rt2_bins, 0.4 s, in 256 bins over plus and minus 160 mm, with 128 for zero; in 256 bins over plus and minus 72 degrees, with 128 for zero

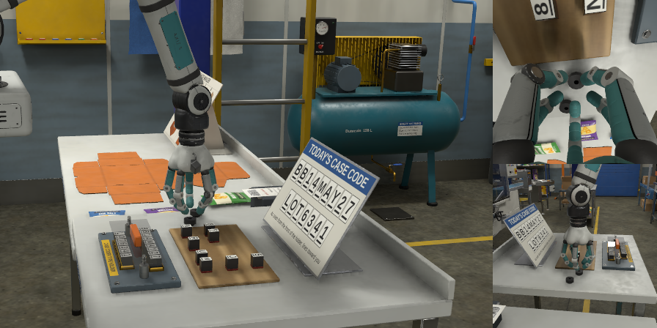R 535 147 40, 0 0 -100, -41 91 0, 39, tips 0 -30 146, 25 -8 146, 15 21 146, -15 22 146, -25 -8 146. Base. Camera 58 -1438 563, 35 90 -25, 93 -35 2

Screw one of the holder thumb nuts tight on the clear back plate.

0 126 128 115 128 128 128 189 128 130 129 131 127 129 130 131 129 126 131 129 125 127 129 128 128 128
